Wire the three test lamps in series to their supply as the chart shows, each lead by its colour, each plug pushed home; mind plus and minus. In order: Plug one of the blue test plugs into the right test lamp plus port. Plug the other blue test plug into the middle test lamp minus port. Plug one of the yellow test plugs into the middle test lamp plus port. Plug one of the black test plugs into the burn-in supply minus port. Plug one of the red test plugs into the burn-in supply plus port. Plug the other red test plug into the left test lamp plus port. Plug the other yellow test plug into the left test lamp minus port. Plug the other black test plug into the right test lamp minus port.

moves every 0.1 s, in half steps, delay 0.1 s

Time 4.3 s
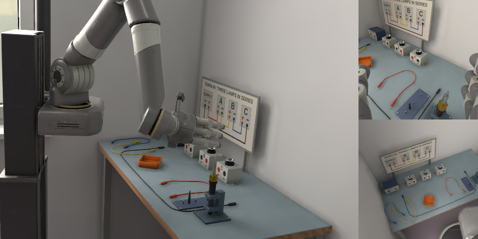C514 R517597592541529586590501456152t500408676i530590678m500590678r470590678e465489572

hold
Ri500503499r500503499
Ri500513494r500513494
Ri500520490r500520490
Ri500528482r500528482
Ri500522485r500522485
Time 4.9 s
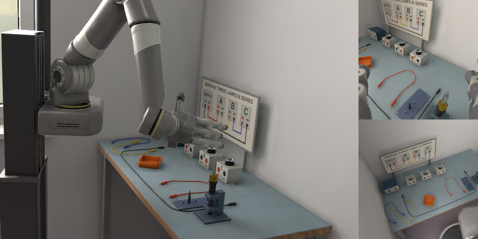C514 R517597592541529586590501456152t500408676i530605672m500590678r470605672e465489572

Ri500515489r500515489
Ri500508494r500508494
hold
Rt500501500m500499500
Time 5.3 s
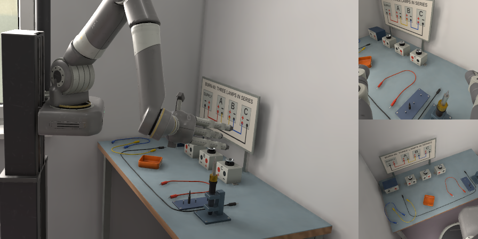C514 R517597592541529586590501456152t500407676i530624657m500590678r470624657e465489572

R500498516496500502500t500509500m500491500
R500494541490500506500t500512500m500488500
R497486570481500510500t500511500m500489500
R496482592473502515500t500509499m500490499
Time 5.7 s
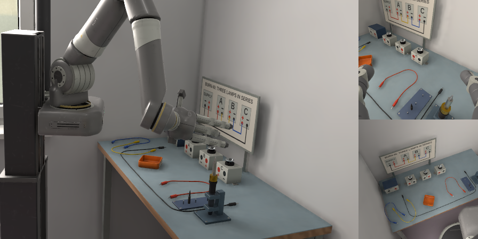C514 R517596598540535584590502456140t500417677i530624658m500580679r470624658e464486576

R496484604470502517500t500508499m500489499
R495488603468502516500t500507500m500489500
R491494601467502518500t500507500m500488500
R488500599467502518500t500507500m500487500
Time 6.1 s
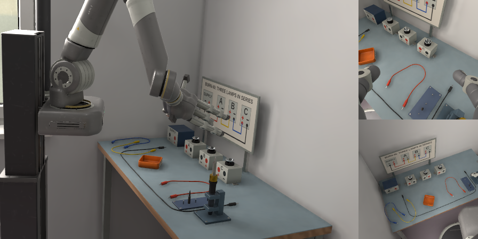C514 R516594623534561571589503454117t500426676i530624658m500566678r470624658e444470603

R484506597468502516500t500507500m500488500
R482512596468502516500t500508500m500488500
R484514590470502517500t500508500m500488499
R483514582473502515500t500509500m500488495
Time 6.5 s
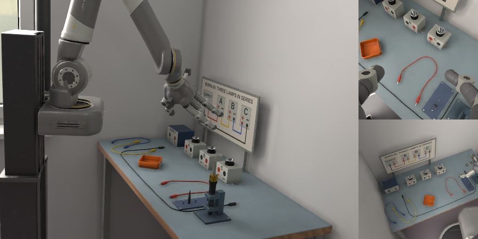C514 R512596644526580554588504452094t500434676i530624658m500551678r470624658e430466612

R484516576475502511500t500510500m500488489
R484516573478504510500t500510499m500487483
R485516572478504510500t500510500m500489487
R485516572480502511500t500509499m500489492
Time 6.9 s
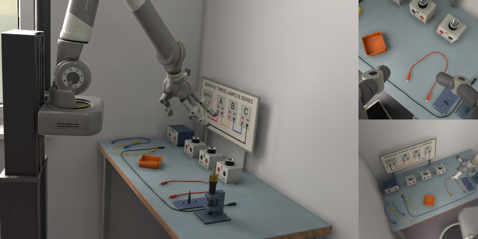C514 R508600659520590540587503450070t500443676i530624658m500536665r470624658e429466615

R485518572481504510500t500512493m500490498
R484520573481504510500t500512489m500494499
R481522579481504510500t500512485m500495500
R478526587480504511500t500513487m500496500
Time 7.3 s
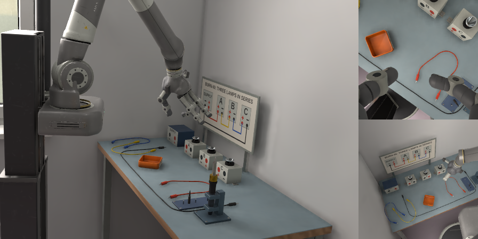C514 R505604675514596525585501448046t500457669i530624658m500526660r470624658e434467623

R474530594480504511500t500510491m500496500
R471532599481504510500t500508496
R469532600482504508500t500505499
R466532596484504507500t500505501
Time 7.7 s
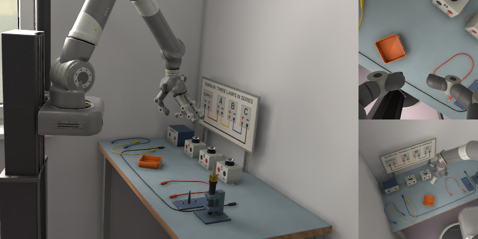C514 R498612699505600507584499445029t500470657i530624658m500522660r470624658e442475644

R466530593487504506500t500503501
R463530594488504505500t500505499i500499500m500494498r500499500
R459532592491504504500t500504500i500501499m500500501r500501499
R455532592494504503500t500504499i500499500m500494498r500499500
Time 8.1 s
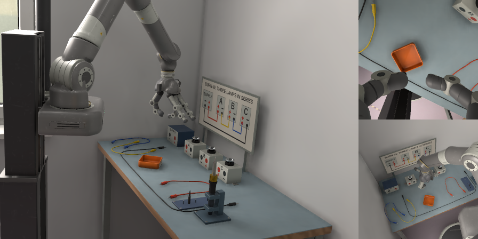C514 R490618717501600498582498443023t500473658i530622659m500520659r470622659e444482658

R452530588496504502500t500502501i500505496m500503501r500505496
R447530585498504503500
R442530582499502502500i500505496r500505496
R434530575500502500500i500504496r500504496
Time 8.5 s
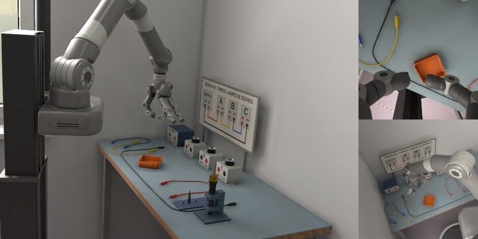C514 R479625737499600494580497440022t500476658i530622659m500521660r470622659e442492673

R427528571503504499500i500502498r500502498
R423526567505504498500
R422526561506502497500
R418526559506502497500
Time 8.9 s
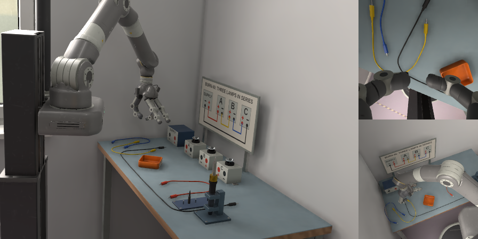C514 R460632754500600495578497438023t500476658i530625657m500522660r470625657e433501685

R422524557505502498500
R438518545505502498500
R457514531
R480506514
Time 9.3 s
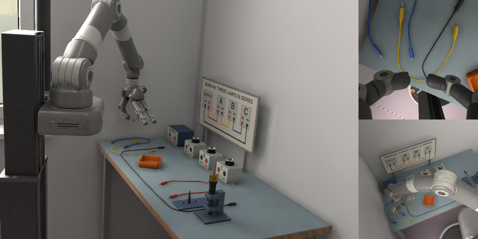C514 R446637765501600498577498437023t500476658i530625657m500522660r470625657e426507690

R496502502
hold
hold
hold
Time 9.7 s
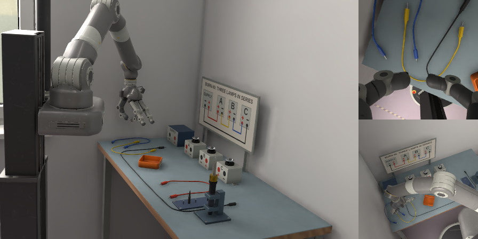C514 R446637765501600499577498437023t500476658i530625657m500522660r470625657e426507691

hold
R500504500
R500518500e497518501
R500534500e497534501
R500546500e499542502
